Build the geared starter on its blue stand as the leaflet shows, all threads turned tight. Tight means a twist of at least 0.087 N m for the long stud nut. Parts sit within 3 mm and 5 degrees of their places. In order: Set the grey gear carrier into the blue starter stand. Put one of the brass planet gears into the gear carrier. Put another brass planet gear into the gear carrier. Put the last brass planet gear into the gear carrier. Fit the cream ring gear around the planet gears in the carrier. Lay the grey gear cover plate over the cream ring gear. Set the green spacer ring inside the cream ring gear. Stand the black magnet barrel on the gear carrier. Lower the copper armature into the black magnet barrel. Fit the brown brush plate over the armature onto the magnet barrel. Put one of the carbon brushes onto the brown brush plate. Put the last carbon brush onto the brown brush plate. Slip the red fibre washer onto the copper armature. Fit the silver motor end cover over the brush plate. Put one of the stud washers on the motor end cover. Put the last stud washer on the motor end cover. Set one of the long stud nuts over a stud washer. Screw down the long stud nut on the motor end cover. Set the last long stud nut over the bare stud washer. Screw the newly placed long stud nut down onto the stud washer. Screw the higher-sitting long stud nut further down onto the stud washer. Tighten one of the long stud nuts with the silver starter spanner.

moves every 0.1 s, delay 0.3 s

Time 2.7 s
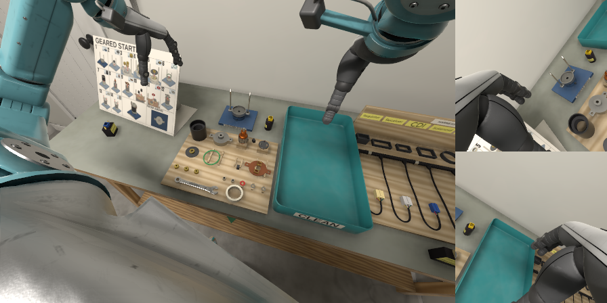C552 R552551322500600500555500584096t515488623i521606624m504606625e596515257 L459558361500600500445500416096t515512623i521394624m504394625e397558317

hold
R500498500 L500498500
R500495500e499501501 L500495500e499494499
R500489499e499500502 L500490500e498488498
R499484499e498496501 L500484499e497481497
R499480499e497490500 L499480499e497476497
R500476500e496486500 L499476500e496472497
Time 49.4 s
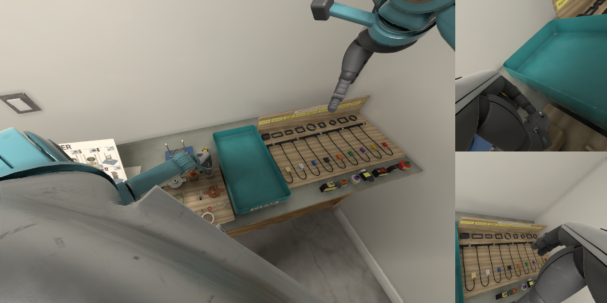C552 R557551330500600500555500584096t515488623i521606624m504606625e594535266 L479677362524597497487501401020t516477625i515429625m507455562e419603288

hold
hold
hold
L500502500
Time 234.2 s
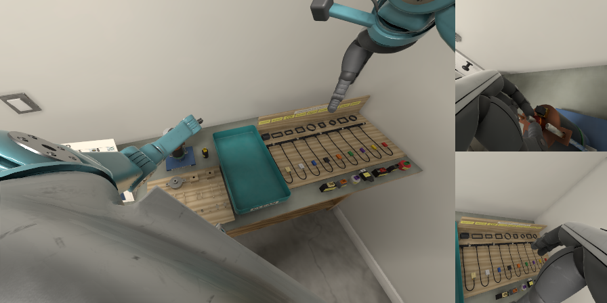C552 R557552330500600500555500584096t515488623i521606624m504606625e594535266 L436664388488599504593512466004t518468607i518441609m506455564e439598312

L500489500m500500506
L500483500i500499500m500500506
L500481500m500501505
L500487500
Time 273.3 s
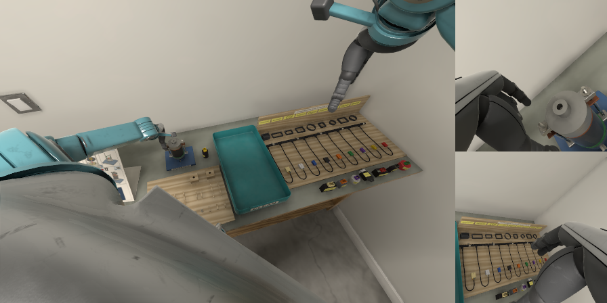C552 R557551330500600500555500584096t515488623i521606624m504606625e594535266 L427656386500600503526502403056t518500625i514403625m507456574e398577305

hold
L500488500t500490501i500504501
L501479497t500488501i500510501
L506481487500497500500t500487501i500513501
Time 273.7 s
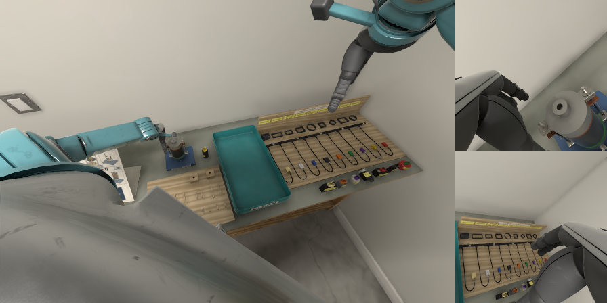C552 R557551330500600500555500584096t515488623i521606624m504606625e594535266 L427656386500600503526502403071t515512623i515396624m507456574e398577305

L513491476499495500500t500488500
L517502470499493500500t500487500i500509499
L517511469500493500500t500487500i500510500
L517515468500493500500t500487500i500511500
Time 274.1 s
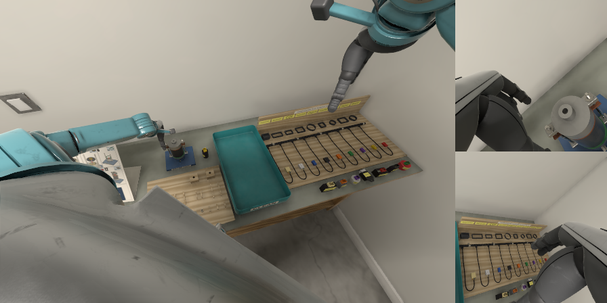C552 R557551330500600500555500584096t515488623i521606624m504606625e594535266 L428650384500600503527503404054t515501624i515406626m507456574e395573304

L517516468499493500500t500489500i500512500
L518516468499493500500t500491500i500511500e508519487
L518516468499493500500t500492500i500512500
L518515468500493500500t500492500i500512500
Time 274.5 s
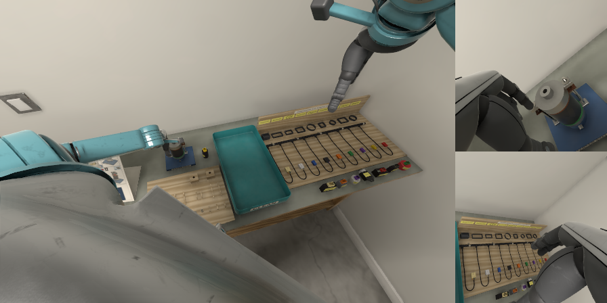C552 R557551330500600500555500584096t515488623i521606624m504606625e593535266 L435653371500600503537502407034t515486624i515418626m507456574e395578299

L517515468500493500500t500492500i500506500
L517516468499493500500t500497500i500505500
L517516469499493500500t500496500
L518515469499493500500t500498499i500505499
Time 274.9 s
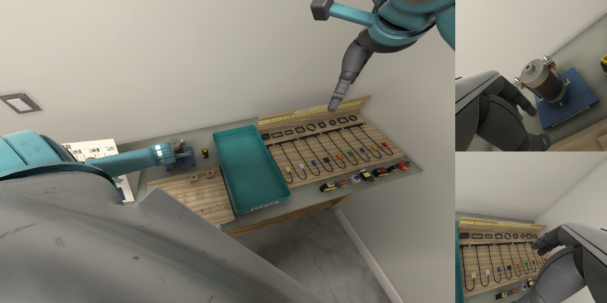C552 R557551330500600500555500584096t515488623i521606624m504606625e593535266 L442660358500600502546502411017t515476624i515432626m507456574e399586293

L518515468499493500500t500498500i500501500e515516484
L518515468500493500500
L517516468500493500500
L517516468499493500500i500499500
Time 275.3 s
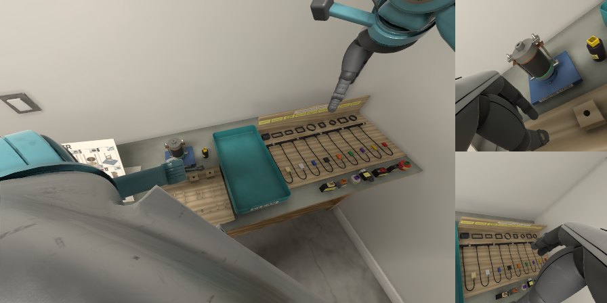C552 R557551330500600500555500584096t515488623i521606624m504606625e594535266 L450666344500600501555501416009t515471624i515437626m507456574e405595285

L517515468499493500500
L517515468500493500500
L517515469500493500500e518511483
L515513473499494500500
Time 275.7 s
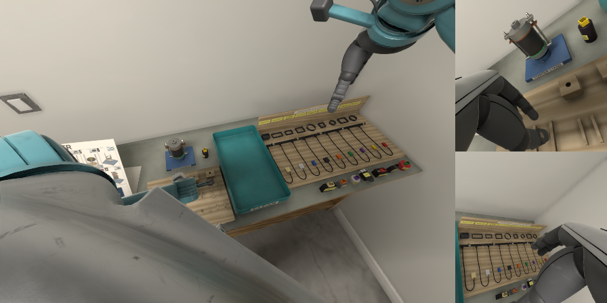C552 R557552330500600500555500584096t515488623i521606624m504606625e594535266 L457673331500600500563500422008t515470625i515437626m507456574e412602277

L512510479499496500500
L507506487500497500500
L503503495
hold
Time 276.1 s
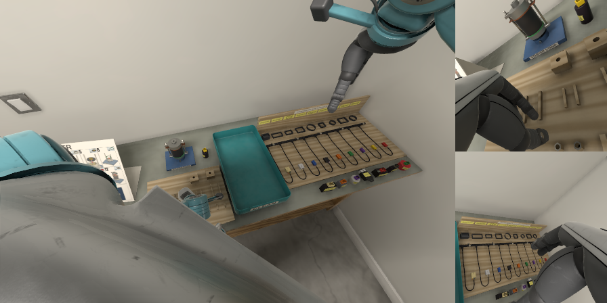C552 R557552330500600500555500584096t515488623i521606624m504606625e594535266 L464679318500600500570500429008t515470625i515437626m507456574e419606270

L500500500
hold
L499504500
L499512500
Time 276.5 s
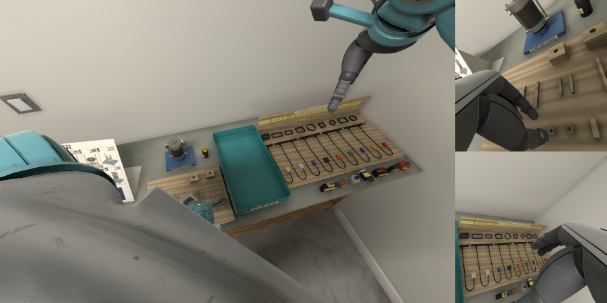C552 R557552330500600500555500584096t515488623i521606624m504606625e594535266 L466680315500600500572500431008t515470625i515437626m507456574e422607268

L500517500500501500500
L500519500
L500517500
L500512500
L500506500
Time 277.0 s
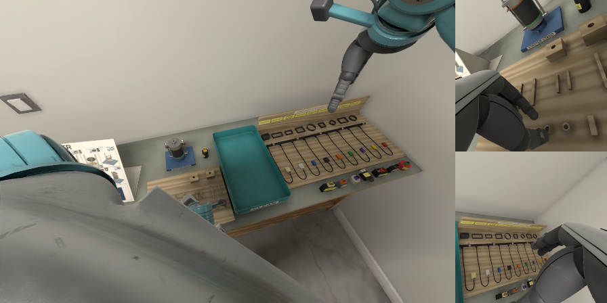C552 R557552330500600500555500584096t515488623i521606624m504606625e594535266 L466684315500600500572500430008t515470625i515437626m507456574e423608268

hold
hold
Lt500497500i500503500
Lt500494500i501506500
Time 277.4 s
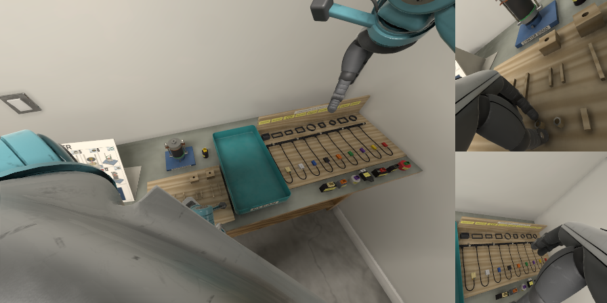C552 R557552330500600500555500584096t515488623i521606624m504606625e594535266 L465690315500600500572500430008t515470625i515437626m507456574e425609268

hold
Lt500495500i501506500
Lt500495500i501506500
Lt500498499i500503499
Lt501494498i501507497m500500498
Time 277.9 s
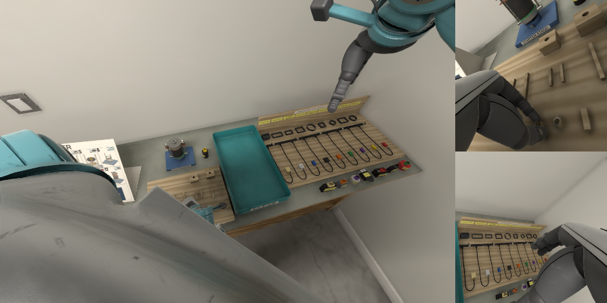C552 R557552330500600500555500584096t515488623i521606624m504606625e594535266 L465690315500600500572500430001t515465625i516442626m507456574e425609268

Lt501493497m500500497
Lt501491498i501508498
Lm500500497
Lt500492498m500500497
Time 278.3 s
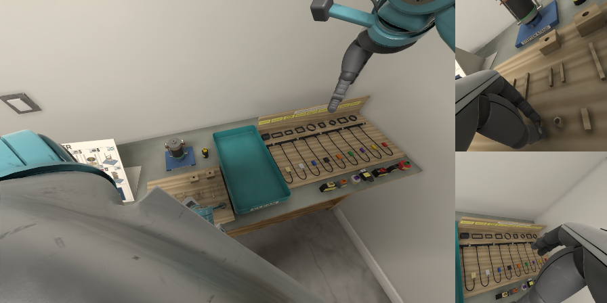C552 R557552330500600500555500584096t515488623i521606624m504606625e594535266 L465690315500600500572500430000t515465625i516444626m507456573e425609268

Li501508497m500500497
hold
Lm500500497
L500498501
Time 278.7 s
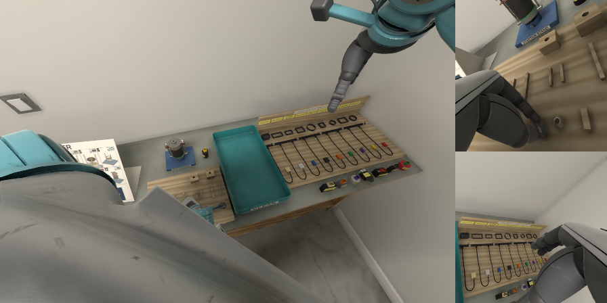C552 R557552330500600500555500584096t515488623i521606624m504606625e594535266 L465690315500600500572500430000t515464625i516444626m507456569e425609268

L499494502
L495489510m500500498
L488485521500499500500e488495513
L483481532500498500500e485493519
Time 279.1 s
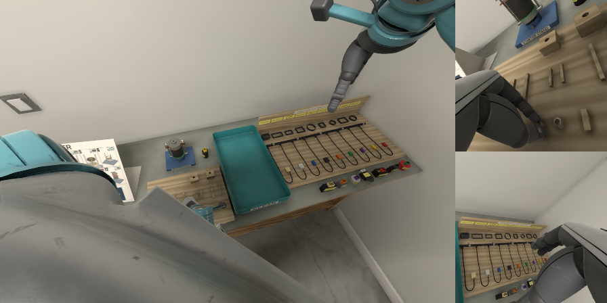C552 R557552330500600500555500584096t515488623i521606624m504606625e594535266 L465689315500600500572500430000t515464625i516444626m507456567e425609268

L479477540500497500500
L477475542500497501500
L477475542501497501500
L478475542501497501500
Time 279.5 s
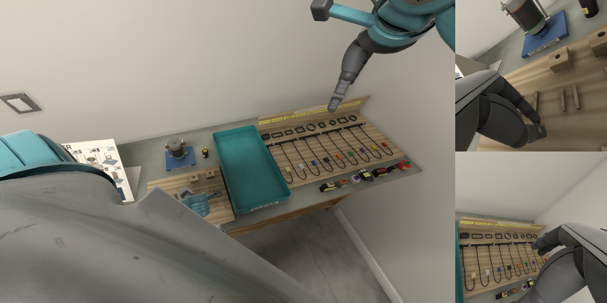C552 R557552330500600500555500584096t515488623i521606624m504606625e594535266 L460682325500600500573500432000t515464625i516444626m507456565e421607272

L477475543e489489525
L477475543500497500500e489487526
L477474543501497500500
L477474542501497501500
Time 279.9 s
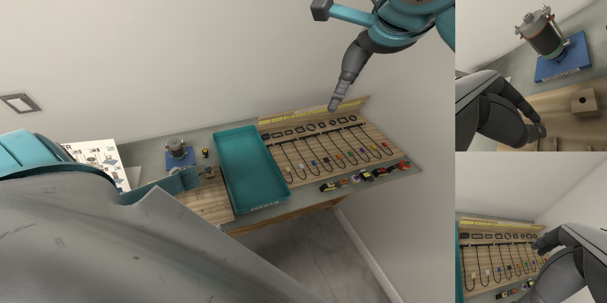C552 R557552330500600500555500584096t515488623i521606624m504606625e594535266 L451672343499600501576501435000t515464625i516444626m507456565e416603281

L477475542500497501500
L477475543500497501500
L477475543501497501500
L477476542501497500500
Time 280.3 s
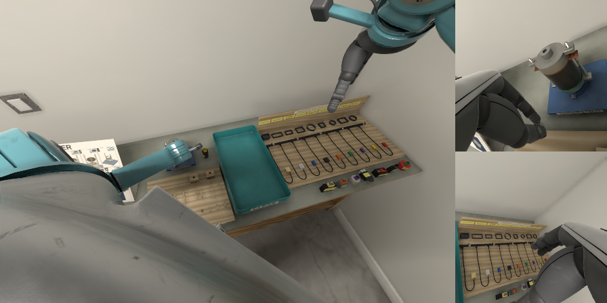C552 R557552330500600500555500584096t515488623i521606624m504606625e594535266 L441661360498600501578502438000t515464625i516444626m507456565e412598291

L477478542501497500500e501486526
L482489534
L490507519
L497515506
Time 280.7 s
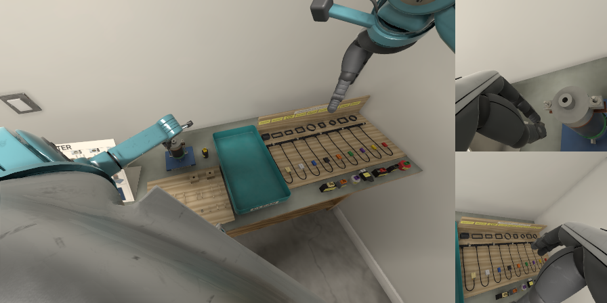C552 R557552330500600500555500584096t515488623i521606624m504606625e594535266 L431651378498600502581503442000t515464625i516444626m507456565e412594301

L500510500
L500503500
hold
L500500500
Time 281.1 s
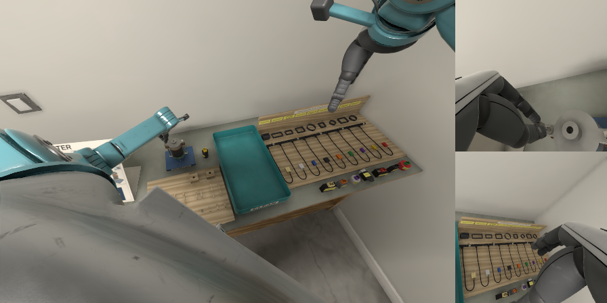C552 R557552330500600500555500584096t515488623i521606624m504606625e594535266 L427653386498600502582503442000t515464625i516444626m507456565e414592306

hold
L500502500
L500504500
L500505500
L500505500
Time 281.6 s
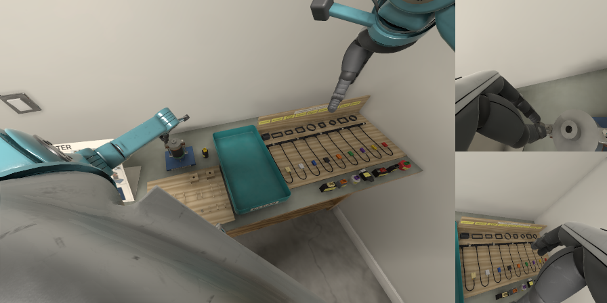C552 R557552330500600500555500584096t515488623i521606624m504606625e594535266 L427653386498600502582503442000t515464625i516444626m507456565e414592306

L500505500
L500505500
hold
hold
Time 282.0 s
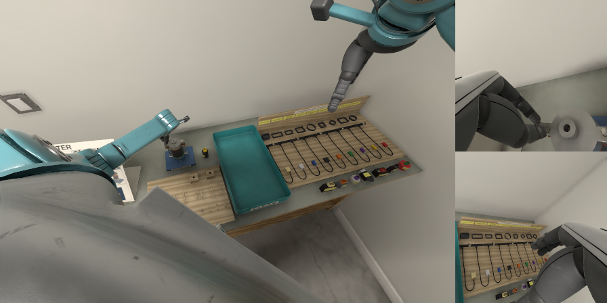C552 R557552330500600500555500584096t515488623i521606624m504606625e594535266 L427655386498600502582503442000t515464625i516444626m507456565e415592306

hold
L500501500500503500500
L500501500499508500500
L500500499499514500500
L500500500499517499500
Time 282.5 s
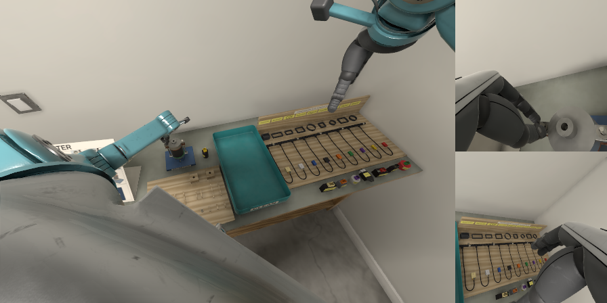C552 R557552330500600500555500584096t515488623i521606624m504606625e594535266 L427656386498600502582503442000t515464625i516444626m507456565e416593306

L500500500499519499500
L500500500499519499500
L500501500499519499500
L499501500499519499500
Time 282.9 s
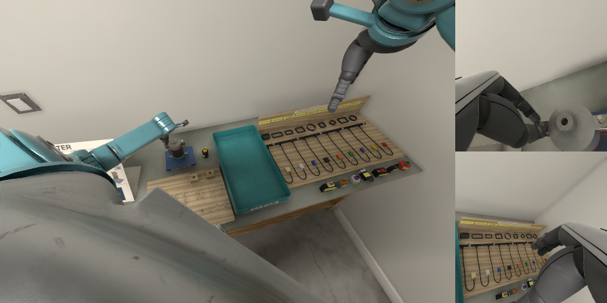C552 R557552330500600500555500584096t515488623i521606624m504606625e594535266 L427656386498600502571502429000t515464625i516443626m507456565e411591304

L499500500500519500500e483484499
L500500500500519500500
L500500500499515499500
L500500500499511499500
